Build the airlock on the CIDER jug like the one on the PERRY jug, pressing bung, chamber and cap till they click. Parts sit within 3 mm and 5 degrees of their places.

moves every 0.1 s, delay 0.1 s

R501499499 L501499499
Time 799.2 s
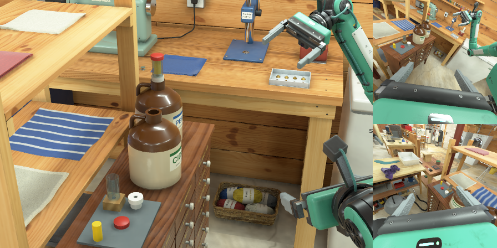C529 R559622573426536443433472569110e652677585 L552625428489543590597484519110e602673339

B502497498
B506490492
R501499500 B513480483
B519470475
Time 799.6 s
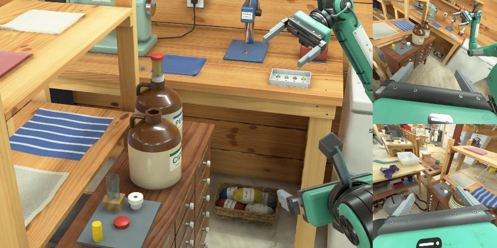C529 R559622576425536445435472570110e652677587 L551625431490542590597484518110e600673341

B525460468
B529453462
B532447457
B533443454
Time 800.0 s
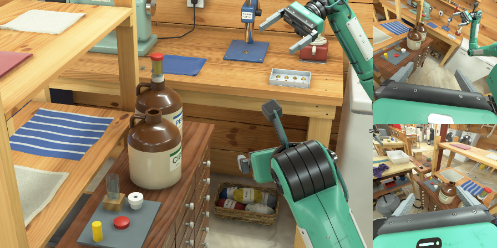C529 R559622604420536452442473577110e653677603 L536625460499543590598484508110e579673363

R503499500 B534441452
L503499500 B534442452
B533445454
B531449458
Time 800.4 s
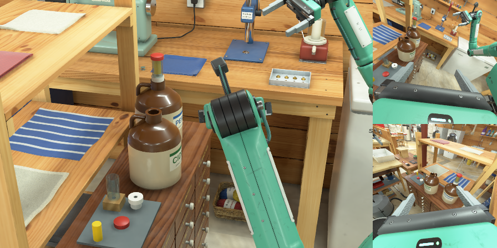C529 R565623642414536464453473584110e658677627 L523625503512543590599484494110e552673400

B527456464
B522463470
B517472477
B511482485
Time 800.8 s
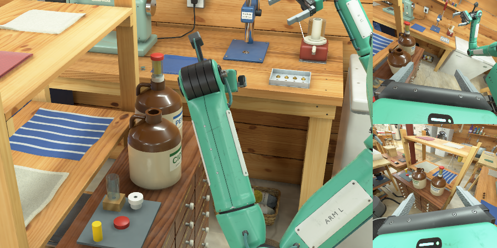C529 R573623669411536472462473588110e663677645 L516625534521543588598484485110e534673431

B505493493
hold
hold
hold
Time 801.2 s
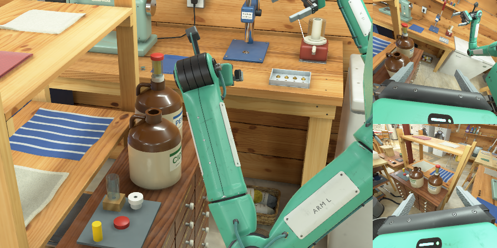C529 R575622672410536474463472589110e666677650 L516625539523543588597484483110e530673439

hold
hold
hold
hold
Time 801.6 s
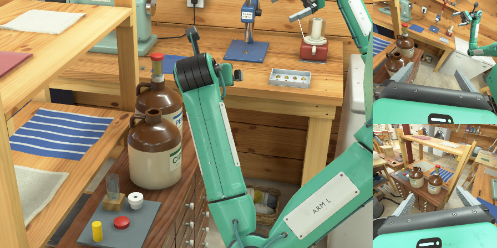C529 R575623673410536474463473589110e665677650 L516625540523543587597484483110e530673439

hold
hold
hold
L493510501498496499497
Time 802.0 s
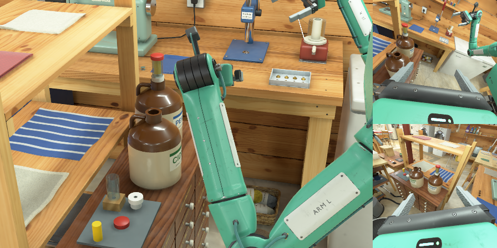C529 R575622673410536474463473589110e665677650 L516625539522543588597484483110e530673439

L485521503495491499493
L478532504493487498500
L474537505492484498496
L472541506491483498500
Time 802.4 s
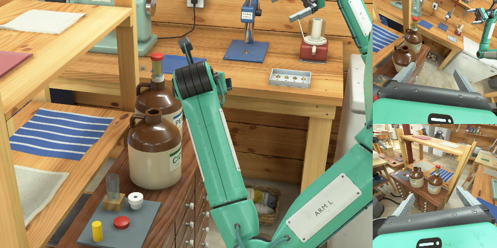C529 R575622673410536474463473589110e665677650 L509635542512549586598481498099e531674437

L471542506490483498495e506507502
L472542505490483498500e506508505
L473542505491483498496
L474542504491482498500
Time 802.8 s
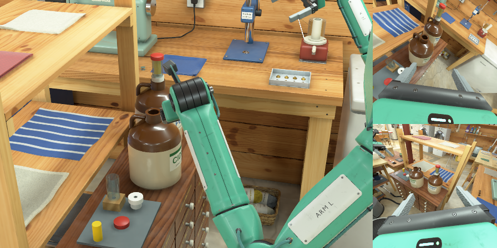C529 R575622673410536474463473589110e665677650 L496653545493560579595479524090e534677437

L474542504491482498496
L475541503491483498500
L476541503490483497495
L477541503490483497500
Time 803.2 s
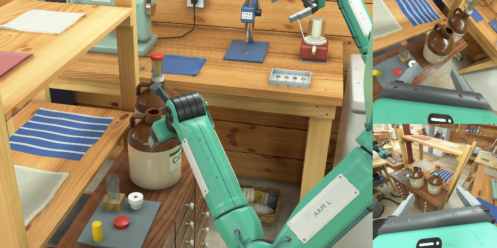C529 R575622673410536474463473589110e665677650 L485670547477570567585481549081e536680440

L477541502491483498496e503508520
L478541502491483499500
L479541502491483498495
L480540501491483498500
